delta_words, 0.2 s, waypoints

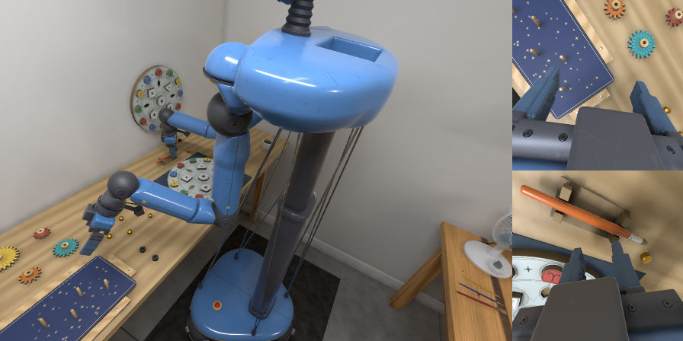R -316 823 1147, 8 99 13, -15 -11 98, 36. L -393 693 487, -50 85 -16, -31 0 95, 94. Base. Camera 880, 9 61 79, 99 -15 0

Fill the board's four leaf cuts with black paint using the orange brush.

R left 13 away 1 ccw 21 tipright 3 close 1 L right 0 B500500500
